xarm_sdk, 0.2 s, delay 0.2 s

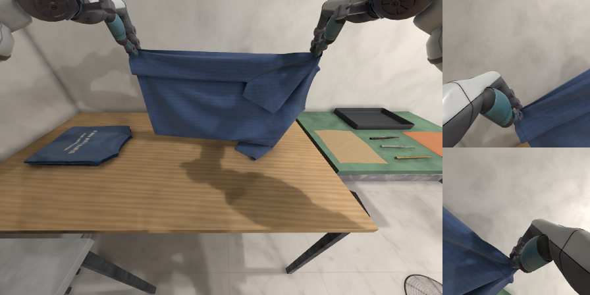R 838 -315 413, 57 -10 -81, 82 7 57, 0, tips 20 47 154, 31 62 155, 5 61 155. L 838 285 413, 57 0 -82, -82 0 -57, 0, tips 23 -46 153, 30 -64 155, 6 -60 153. Base. Head 0 40. Camera 259 0 472, 77 0 -64, 0 -100 0
right.set_servo_cartesian([838.0, -315.3, 413.0, 145.1, 7.1, 89.9])
right.set_gripper_position(0)
right.move_thumb(20.5, 46.8, 154.3)
right.move_index(30.6, 61.5, 154.6)
right.move_middle(5.3, 61.4, 155.0)
left.set_servo_cartesian([838.5, 285.3, 412.8, -144.9, 0.1, -90.2])
left.set_gripper_position(0)
left.move_thumb(22.7, -45.8, 153.5)
left.move_index(30.3, -64.2, 155.4)
left.move_middle(5.9, -60.3, 152.9)
base.move(0.0, 0.0, 0.0)
head.move(-0.1, 40.1)

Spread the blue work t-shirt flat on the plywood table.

right.set_servo_cartesian([857.2, -315.6, 397.7, 145.1, 7.1, 89.9])
right.move_thumb(23.3, 65.1, 148.2)
right.move_index(29.3, 51.3, 151.2)
right.move_middle(6.1, 55.9, 152.1)
left.set_servo_cartesian([857.9, 285.2, 397.8, -145.0, 0.2, -90.2])
left.move_thumb(24.9, -76.4, 140.8)
left.move_index(28.7, -41.0, 145.0)
left.move_middle(6.9, -53.9, 148.9)
base.move(0.0, -0.1, 0.0)
